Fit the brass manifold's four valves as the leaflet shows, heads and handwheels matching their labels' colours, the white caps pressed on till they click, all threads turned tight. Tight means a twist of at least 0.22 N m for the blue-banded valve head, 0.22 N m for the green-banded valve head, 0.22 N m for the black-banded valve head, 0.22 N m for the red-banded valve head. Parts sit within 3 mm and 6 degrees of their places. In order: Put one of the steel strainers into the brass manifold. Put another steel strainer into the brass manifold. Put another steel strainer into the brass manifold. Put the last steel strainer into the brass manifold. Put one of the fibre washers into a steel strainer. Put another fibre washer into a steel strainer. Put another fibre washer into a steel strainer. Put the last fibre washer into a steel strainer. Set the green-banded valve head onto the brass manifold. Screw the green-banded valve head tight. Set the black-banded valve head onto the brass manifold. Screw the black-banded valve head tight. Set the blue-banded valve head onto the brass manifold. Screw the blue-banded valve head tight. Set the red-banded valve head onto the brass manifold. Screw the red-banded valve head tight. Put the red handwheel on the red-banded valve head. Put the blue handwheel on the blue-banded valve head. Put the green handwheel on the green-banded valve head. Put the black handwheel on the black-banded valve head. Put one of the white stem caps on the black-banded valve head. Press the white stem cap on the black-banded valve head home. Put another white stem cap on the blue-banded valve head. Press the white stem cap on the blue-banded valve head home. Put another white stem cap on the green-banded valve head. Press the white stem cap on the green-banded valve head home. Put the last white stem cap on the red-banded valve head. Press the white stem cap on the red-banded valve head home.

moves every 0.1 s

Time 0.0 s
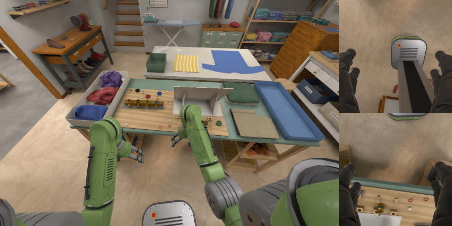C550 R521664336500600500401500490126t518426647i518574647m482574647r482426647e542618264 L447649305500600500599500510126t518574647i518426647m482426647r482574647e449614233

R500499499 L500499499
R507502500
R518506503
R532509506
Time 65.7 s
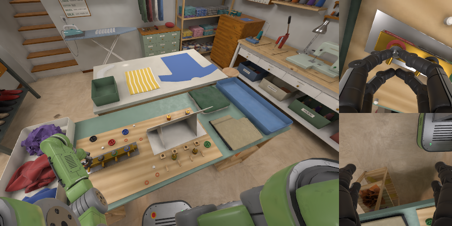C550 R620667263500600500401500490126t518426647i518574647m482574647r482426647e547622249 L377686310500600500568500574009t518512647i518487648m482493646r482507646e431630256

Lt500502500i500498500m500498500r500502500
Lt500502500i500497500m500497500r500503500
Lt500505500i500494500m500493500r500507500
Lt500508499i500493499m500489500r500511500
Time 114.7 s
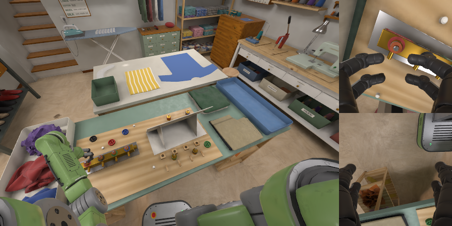C550 R620667263500600500401500490126t518426647i518574647m482574647r482426647e547622249 L377680310500600500568500574033t518525630i518475631m482476630r482524630e431630256

Lt500500501m500499501r500501501
Lt500505506i500494506m500494506r500506506
Lt500517514i500479515m500479515r500521515
Lt500535516i500462516m500462516r500538516
Lt500538510i500459509m500459509r500541509
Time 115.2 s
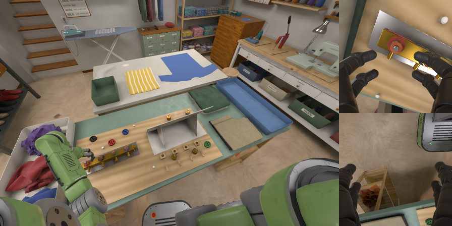C550 R620667263500600500401500490126t518426647i518574647m482574647r482426647e547622249 L377680310500600500568500574073t518543645i518454645m482455645r482545645e431630256

hold
Lt500516499i500487499m500487499r500513499
Li500496499
Lt500504499
L501498500t500496500i500503500m500503500r500497500
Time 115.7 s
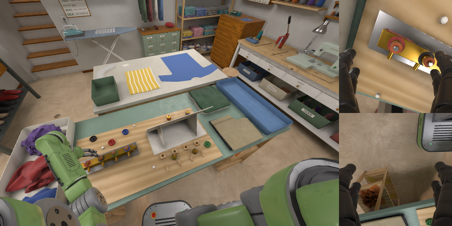C550 R620667263500600500401500490126t518426647i518574647m482574647r482426647e547622249 L377680310500600500568500574126t518574647i518426647m482426647r482574647e431630256

L507494504500498500500t500490500i500508500m500509500r500491500
L514491509500494500500t500488500i500512500m500511500r500489500
L524491514500487500500t500491499i500511499m500511499r500489499
L534493517500481500500t500494499i500511499m500511499r500489499
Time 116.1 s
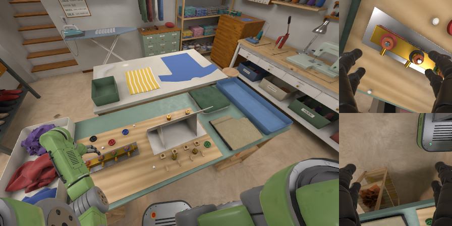C550 R620667263500600500401500490126t518426647i518574647m482574647r482426647e547622249 L383677314500600500560500580107t518561647i518438647m482438647r482562647e433630257

L540495516500479500500t500495500i500511500m500511500r500489500
L542497513500479500500t500495500i500512500m500512500r500488500
L543498510501478499500t500494500i500513500m500513500r500487500
L543498508501478499500t500492500i500512500m500512500r500488500
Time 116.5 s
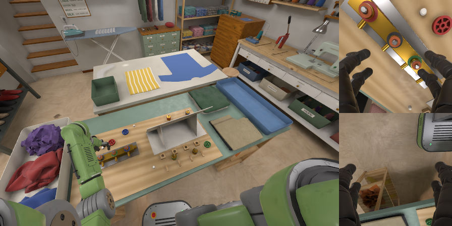C550 R620667263500600500401500490126t518426647i518574647m482574647r482426647e547622249 L401675320499600500531500595086t518555647i518452646m482452647r482547646e438632255

L543499506500478499500t500492500i500512500m500512500r500488500
L543500504500478499500t500491500i500512500m500512500r500488500
L543500502500479499500t500491500i500512500m500512500r500488500
L544501500500479499500t500491500i500512500m500512500r500488500
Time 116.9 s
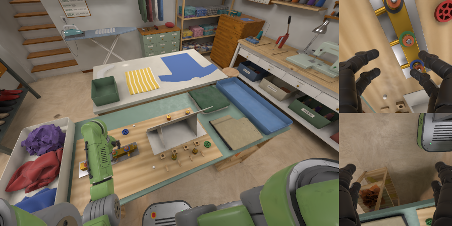C550 R620667263500600500401500490126t518426647i518574647m482574647r482426647e547622249 L420675323499600500498500600061t518544647i518466647m482467647r482533647e444634253

L544501499500478499500t500490500i500505500m500505500r500495500
L543501497500478499500t500488500i500505500m500505500r500495500
L543501496500478499500t500488500i500503500m500503500r500497500e507501493
L543501496500478499500t500498499i500505499m500505499r500495499e506500494
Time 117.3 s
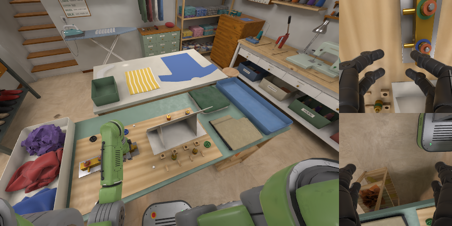C550 R620668263500600500401500490126t518426647i518574647m482574647r482426647e547622249 L439676322499600500465500594040t518530647i518474647m482474647r482526647e447637249

L543501496500478499500t500492498i500516496m500516496r500484496e505501496
L544502496500478499500t500498500i500501500m500501500r500499500e505502498
L544502497500478499500t500491499i500507498m500507498r500493498e505502500
L543502497500478499500t500499501i500493502m500492502r500508502e505501501
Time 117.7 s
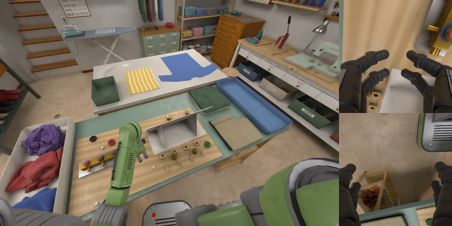C550 R620667263500600500401500490126t518426647i518574647m482574647r482426647e547622249 L459677321499600500436499577027t518524646i518481645m482481645r482519645e450637248

L543502499501478499500e506500504
Re500499500 L543503501501478499500e508503509
L543503502500478499500
L543503503500478498500m500499500r500501500
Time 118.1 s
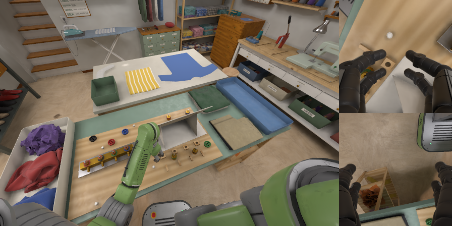C550 R620667263500600500401500490126t518426647i518574647m482574647r482426647e547621249 L478677321499600500415499552031t518524647i518476646m482476647r482524646e453637252

L542503505500478498500i500499500
L542504507500478499500
L541505509500479499500
L538506510501480499500
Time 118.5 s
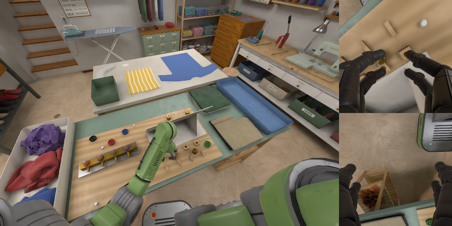C550 R620667263500600500401500490126t518426647i518574647m482574647r482426647e546621249 L496679324499600499402499522032t518524647i518476647m482475646r482525646e461638260

L530508508501487499500
L520508506500494499500
L509504504
hold
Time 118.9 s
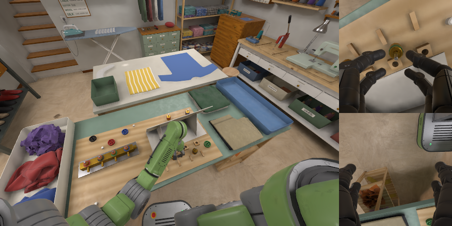C550 R620667263500600500401500490126t518426647i518574647m482574647r482426647e546621248 L506683327499600499400499509032t518524647i518476647m482475646r482525646e465638265

L499499499501500499500
L499499499
hold
hold
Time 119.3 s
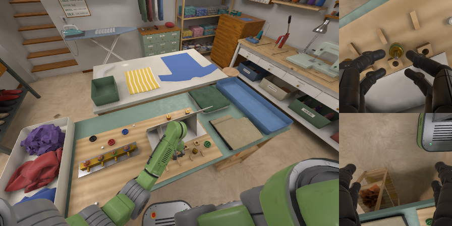C550 R620667263500600500401500490126t518426647i518574647m482574647r482426647e546621249 L506683327500600500400500509032t518524647i518476647m482475646r482525646e465639265

hold
L498500500
hold
L498499499
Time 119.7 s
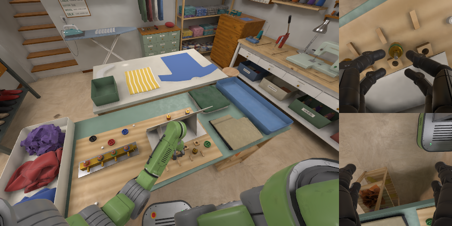C550 R620667263500600500401500490126t518426647i518574647m482574647r482426647e546621248 L506683327500600500400500509032t518524647i518476647m482475646r482525646e465639265

hold
hold
hold
L499507499
L499515499
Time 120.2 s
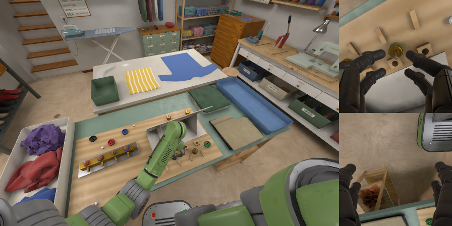C550 R620667263500600500401500490126t518426647i518574647m482574647r482426647e546621249 L506684327500600500400500509032t518524647i518476647m482475646r482525646e465639264

L499520499
L499521499
L499520499
L499516499
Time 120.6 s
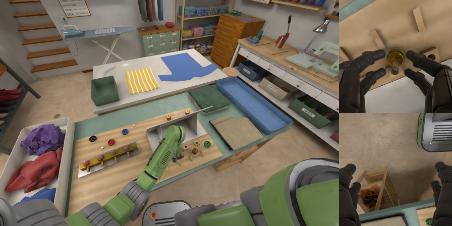C550 R620667263500600500401500490126t518426647i518574647m482574647r482426647e546621248 L506693327500600500400500509032t518524647i518476647m482475646r482525646e465641263

L499513498
L499510498
L499505499
hold
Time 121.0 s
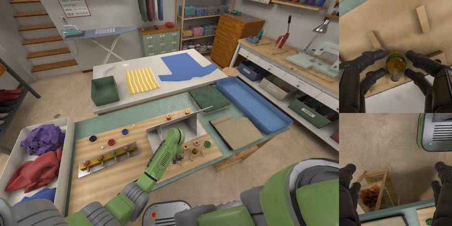C550 R620667263500600500401500490126t518426647i518574647m482574647r482426647e546621249 L506697327500600500400500509032t518524647i518476647m482475646r482525646e464641263

L499500499
hold
Lt500497500i500503500m500502500r500498500
Lt500495500i500505500m500505500r500495500
Lt500495500
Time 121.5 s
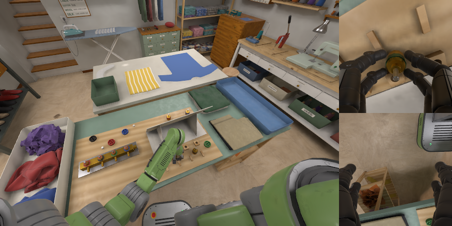C550 R620667263500600500401500490126t518426647i518574647m482574647r482426647e546621249 L506698327500600500400500509026t518520647i518479647m482478646r482522646e464642263

Lt500495500i500505500m500505500r500495500
Lt500495500i500505500m500505500r500495500
Lt500499500i500505500m500505500r500495500
Lt500501500i500505500m500505500r500495500
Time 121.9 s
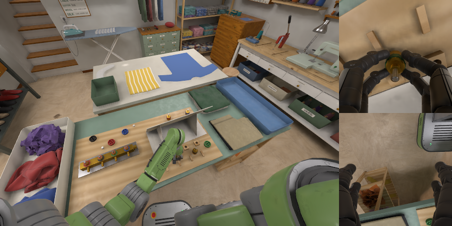C550 R620667263500600500401500490126t518426647i518574647m482574647r482426647e546621249 L506698327500600500400500509018t518517647i518483647m482483647r482517647e464642263

Li500500499m500501500r500495500
Lt500495498i500505498m500505498r500495498
Lt500491497i500510496m500509496r500490496
Lt500491497i500511496m500510496
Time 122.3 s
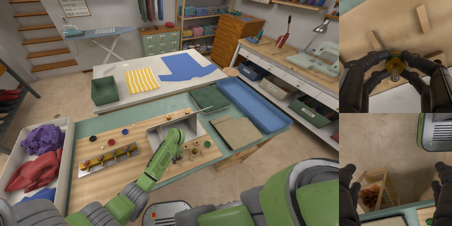C550 R620667263500600500401500490126t518426647i518574647m482574647r482426647e546621248 L506698327500600500400500509015t519515646i518484646m482486646r482514646e464642263

L499499499t500494498i500511496r500491496
hold
hold
L498492499
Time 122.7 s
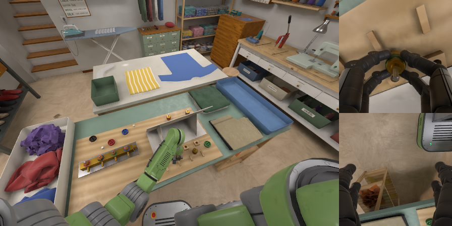C550 R620667263500600500401500490126t518426647i518574647m482574647r482426647e546621248 L506697327500600500400500509014t519515646i518485646m482486645r482514646e464642263

L495485497500499500500
L483482493500494500500
L469481490500490500500
L458482488500486500500t499493497i500513495m500510496r500490496
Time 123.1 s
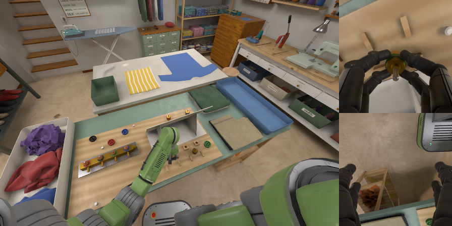C550 R620667263500600500401500490126t518426647i518574647m482574647r482426647e546621248 L496690324500600500400500498014t519515646i518485646m482486645r482514646e460642259

L452484488500483500500t499492497i500514494m500511495r500489495
L449487490500482501500t499491497i500515494r500488495
L448488493499482501500m500511496
L448489495499482501500
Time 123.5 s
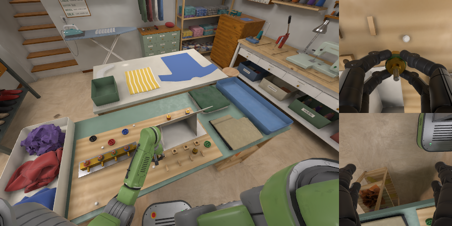C550 R620667263500600500401500490126t518426647i518574647m482574647r482426647e547621249 L475684321501600500404501472012t519514646i518486646m482487645r482514645e453643251

L448489497500482501500
L448490499500482501500
L448490501499482501500
L448491502499482501500e494492502
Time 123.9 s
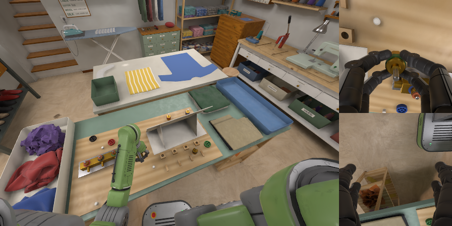C550 R620667263500600500401500490126t518426647i518574647m482574647r482426647e547621249 L453680320501600500415501447012t519514646i518486646m482487645r482514645e449642248

L447491504500482501500
L447491506500483501500
L448492508500483501500
L448492510500482501500
